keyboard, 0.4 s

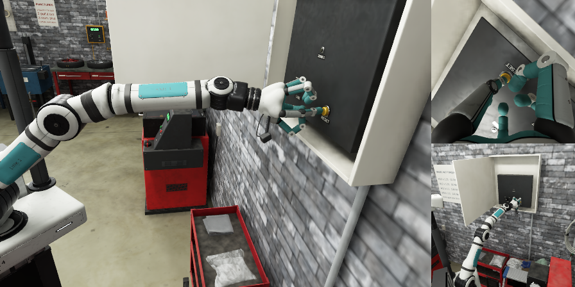R 271 220 662, 99 8 -15, 16 -23 96, 20, tips 0 0 146, 25 -8 109, 16 22 108, -16 22 108, -26 -8 108. Camera 1823, 2 44 90, 100 -5 0

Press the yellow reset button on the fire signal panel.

> d9 w1 x1
